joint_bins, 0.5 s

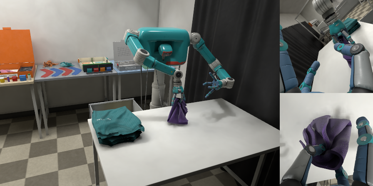R joints 74 8 -93 73 66 -61 -127, 438 47 962, 20 9 -98, -80 -55 -21, 2, tips 0 -7 124, 76 0 122, 0 9 124, -75 0 122. L joints 8 44 -16 82 138 -70 -10, 416 264 1081, 22 -98 0, -98 -22 -1, 45, tips 0 29 123, 96 0 108, 0 -29 123, -95 0 110. Torso joints 656. Base. Camera 1773 -472 1615, -91 15 -39, 15 99 3

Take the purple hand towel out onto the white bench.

113 132 115 155 83 133 186 0 128 128 128 128 128 128 128 128 128 128 128 128 128 128 128 128 128 128 128 91 128 128 128 128 128 128 128 128 128 128 128 128 128 128 128 128
